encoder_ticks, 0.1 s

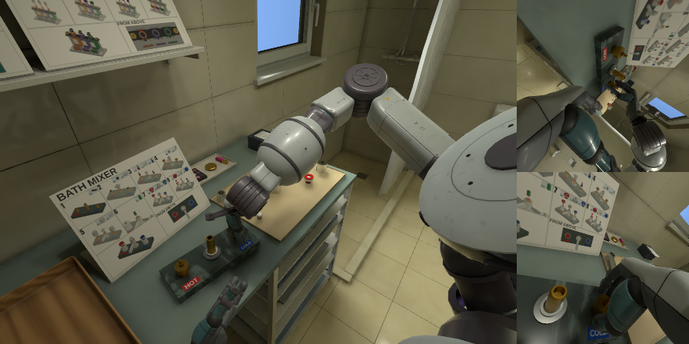R joints 151 22 -118 115 73 -85 125, 700 -10 869, -1 -1 -100, 85 -53 0, 46, tips 21 25 153, 34 90 155, 9 93 154. L joints 26 27 21 137 108 -71 114, 503 179 972, 7 -85 52, -45 44 78, 119, tips 21 14 152, 30 -130 154, 6 -130 154. Torso joints 288. Base. Camera 236 389 1504, 56 -61 -56, -75 -67 -1
3763,2299,705,3358,2875,1084,3466,46,21,25,153,34,90,155,9,93,154,2349,2359,2289,3604,3279,1237,3348,119,21,14,152,30,-130,154,6,-130,154,288,0,0,2048

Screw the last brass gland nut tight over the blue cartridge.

3769,2391,694,3421,2757,1271,3193,45,21,25,153,34,90,155,9,91,154,2349,2359,2288,3605,3278,1238,3348,119,21,14,152,30,-130,154,6,-130,154,288,0,0,2048
